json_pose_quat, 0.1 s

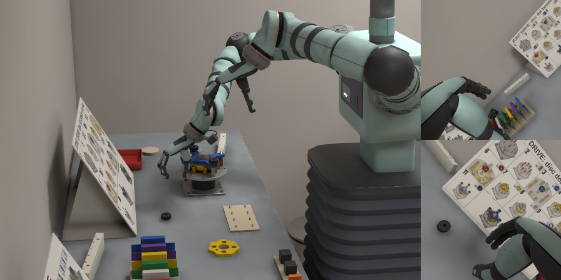R 534 -137 98, 0 1 -100, 100 1 0, 37, tips 12 14 105, 18 64 105, 3 64 105. L 437 240 404, 0 0 -100, -100 0 0, 81, tips 13 10 103, 18 -89 104, 3 -90 105. Base. Camera 643 1691 859, -11 -93 -34, -99 11 0
{"right": {"position": [0.534, -0.137, 0.098], "rotation": [0.002, -0.703, -0.711, -0.005], "gripper": 0.037, "thumb": [0.012, 0.014, 0.105], "index": [0.018, 0.064, 0.105], "middle": [0.003, 0.064, 0.105]}, "left": {"position": [0.437, 0.240, 0.404], "rotation": [0.000, 0.708, -0.707, 0.001], "gripper": 0.081, "thumb": [0.013, 0.010, 0.103], "index": [0.018, -0.089, 0.104], "middle": [0.003, -0.090, 0.105]}, "base": [0.000, 0.000, 0.000]}

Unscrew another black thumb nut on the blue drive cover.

{"right": {"position": [0.521, -0.175, 0.122], "rotation": [-0.001, -0.779, -0.627, -0.001]}, "left": {"rotation": [-0.001, 0.708, -0.707, 0.001]}}
